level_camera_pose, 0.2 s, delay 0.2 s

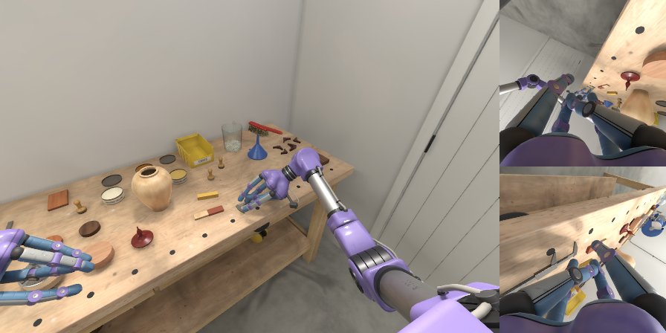R 2 615 623, -75 65 -14, -66 -71 22, 0, tips 0 28 160, 32 5 190, -1 36 190, -32 3 190. L -403 483 265, 68 69 25, -71 70 -3, 0, tips 0 -29 160, 32 -5 189, -1 -37 191, -32 -4 190. Camera 667, 0 58 82, 100 0 0
R500654406425565486434429522000t500500500i500500500m500500500r500500500 L399621316568569525429570497000t500500500i500500500m500500500r500500500

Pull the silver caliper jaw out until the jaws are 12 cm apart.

R498660404425565485434428522000m500498499 L405623326574562527443579476000t500500499m500504499
